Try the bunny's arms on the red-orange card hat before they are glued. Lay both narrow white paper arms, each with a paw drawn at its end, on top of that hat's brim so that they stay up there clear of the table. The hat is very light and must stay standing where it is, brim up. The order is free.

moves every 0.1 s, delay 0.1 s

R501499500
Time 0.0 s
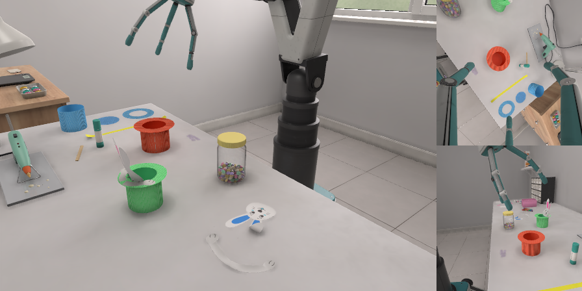C525 R458538488463591482412471537175t500404700i583548700m417548700e438479574

B500504500
B500513500
R503499498 B500527500
B500540500
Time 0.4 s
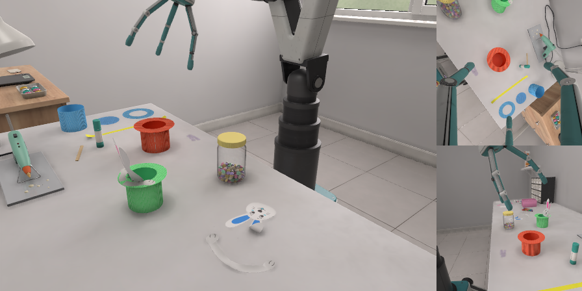C525 R459538486463591481411472537175t500404700i583548700m417548700e439479573

B500551500
B500557500
B500561500
B500561501
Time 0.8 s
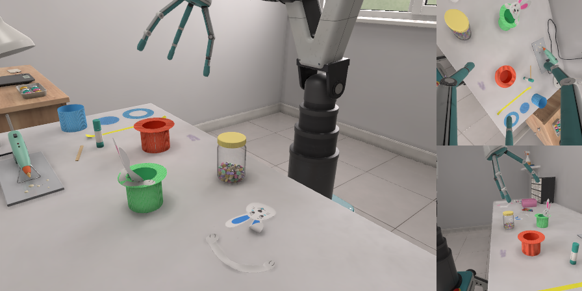C525 R472538464463591482412471536175t500404700i583548700m417548700e449478552

B500559501
B500553500
B500546500
B500536500
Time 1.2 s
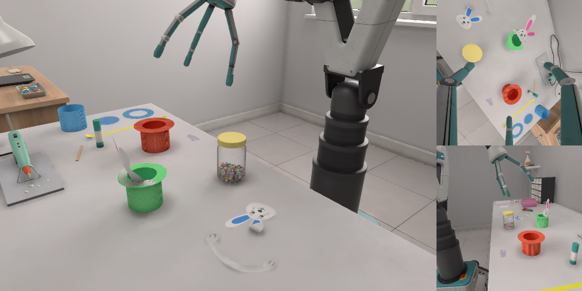C525 R485537442463591482412471536175t500404700i583548700m417548700e463479532

B500524500
R499499503 B500511500
hold
hold
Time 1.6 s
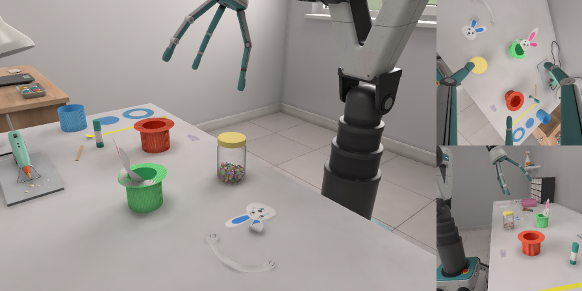C525 R490537434463591482412471536175t500404700i583548700m417548700e469479524

hold
hold
hold
B500500500
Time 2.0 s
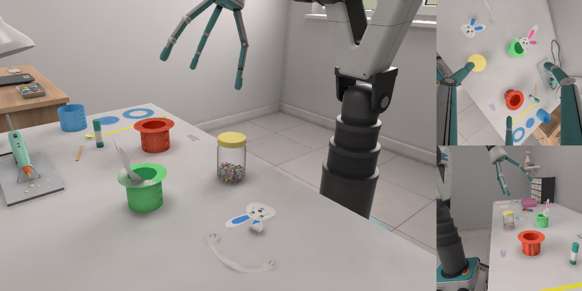C525 R488538437463591482411471537175t500404700i583548700m417548700e468479524

hold
hold
hold
hold
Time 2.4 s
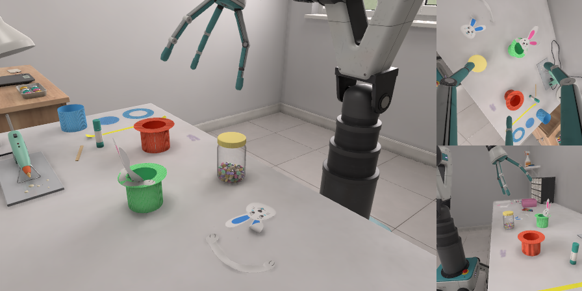C525 R489538436463591482411471536175t500404700i583548700m417548700e468479523

hold
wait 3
R503502493t500501500i499499500m501499500
R505505485t500507500i494497500m506497500
R508509474501500499500t500512500i490494500m510494500
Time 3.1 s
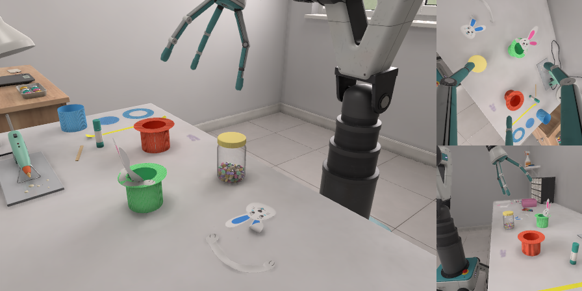C525 R489538435463591482411471536175t500405700i582547700m418547700e468479523

R510512466501500498500t500511500i490495500m510494500
R512516456502500497500t500511500i491495500m509495500
R514519449502500495500t500511500i491495500m510495500
R516523442503500493500t500511500i491494500m509495500
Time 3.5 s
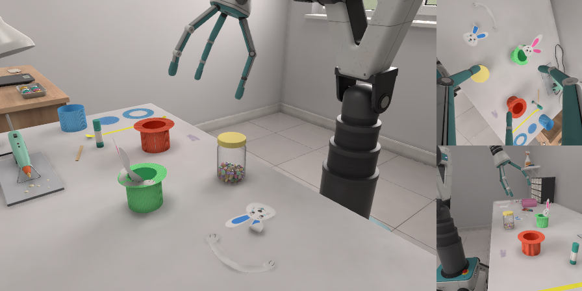C525 R492542424465592483411473536148t500420700i570540700m430540700e467480511

R517524438503499492500t500511500i491494500m509494500
R518525437504499492500t500511500i491494500m509494500
R518525436504499492500t500511500i490495500m510494500
R518525436504500492500t500511500i490495500m510495500
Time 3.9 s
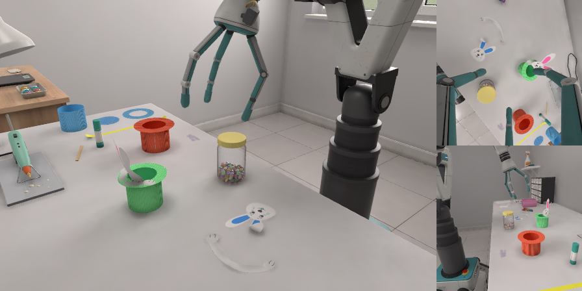C525 R497550406473596488409479535119t500435700i558533700m442533700e469485492

R518526436503500492500t500511500i490495500m510495500
R518526437503500492500t500511500i490494500m510494500
R518527437503499492500t500511500i490494500m510494500
R517528438503499492500t500512497i490494500m510494500
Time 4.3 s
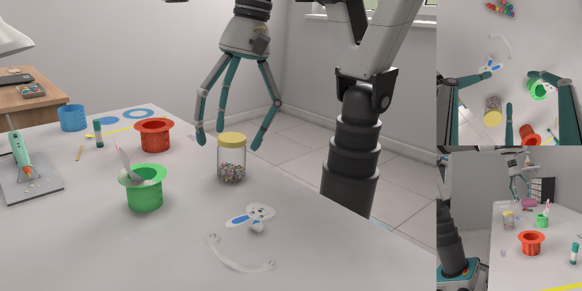C525 R503559386482598492407486534091t500449700i545526700m455526700e475491472

R517530438503499492500t500512486i490494490m510494489
R517532439503500492500t500512477i490494481m510494480
R517535442503500492500t500512473i490494471m510494470
R515539447503500493500t500510481i491495477m509495478
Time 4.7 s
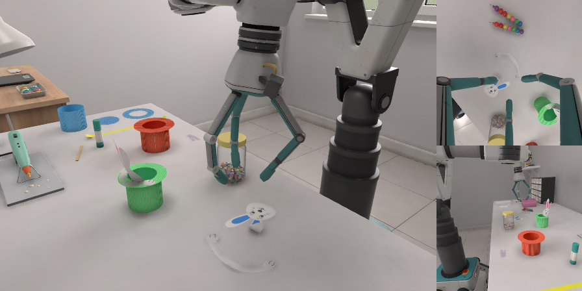C525 R509569367492600497406493533057t500466681i531518686m470517685e485497455

R513544454502500494500t500502499i497498499m503499499
R510545464501500495500t500510494i488493496m512493496
R508543473t500501498i498499497m501499497
R506537482i501501492m499500493
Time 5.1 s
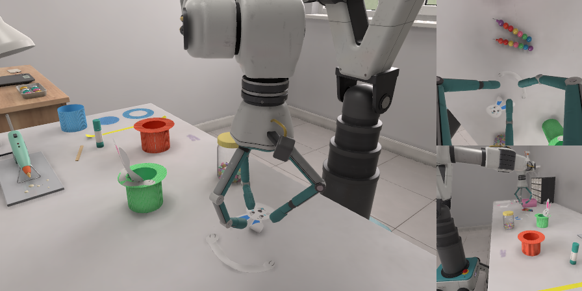C525 R513583352499600501406499533033t500476669i520511672m480511672e498504441

R504529488t500497500i503502497m497502498
R503520493t500499501i501501500m499501500
R501512497
R501506499
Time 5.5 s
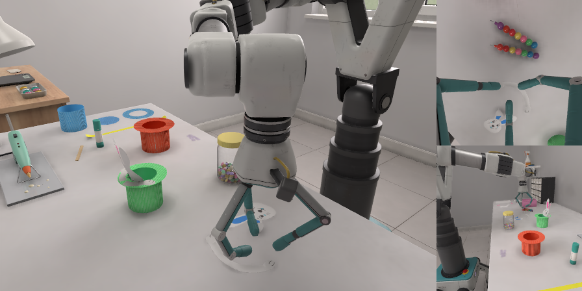C525 R514592348500600500406500533038t500474667i522513667m478513667e504509437

hold
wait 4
R501498501
R502498501
hold
